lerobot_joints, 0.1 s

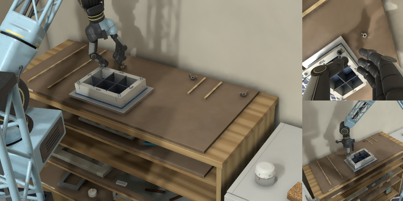R joints 25 45 33 103 -51 42 94, 750 -47 106, 10 -15 -98, 56 -81 18, 26, tips 0 -24 175, 30 25 178, 0 26 178, -30 25 178. Torso joints 630. Camera -851 -687 1010, 80 25 -54, 25 -97 -6
{"j1.pos": 25.1, "j2.pos": 45.2, "j3.pos": 33.3, "j4.pos": 103.5, "j5.pos": -50.6, "j6.pos": 42.1, "j7.pos": 94.2, "grip.pos": 17, "thumb_x.pos": 0.0, "thumb_y.pos": -24.2, "thumb_z.pos": 175.5, "index_x.pos": 30.3, "index_y.pos": 25.5, "index_z.pos": 177.9, "middle_x.pos": 0.0, "middle_y.pos": 25.6, "middle_z.pos": 178.0, "ring_x.pos": -30.3, "ring_y.pos": 25.3, "ring_z.pos": 177.8, "t1.pos": 630.3}

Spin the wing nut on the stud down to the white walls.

{"j1.pos": 23.3, "j2.pos": 44.6, "j3.pos": 32.9, "j4.pos": 104.8, "j5.pos": -50.5, "j6.pos": 41.7, "j7.pos": 96.1, "grip.pos": 19, "thumb_x.pos": 0.0, "thumb_y.pos": -26.7, "thumb_z.pos": 175.9, "index_x.pos": 30.3, "index_y.pos": 25.1, "index_z.pos": 177.8, "middle_x.pos": 0.0, "middle_y.pos": 25.7, "middle_z.pos": 178.0, "ring_x.pos": -30.3, "ring_y.pos": 25.3, "ring_z.pos": 177.3, "t1.pos": 630.2}
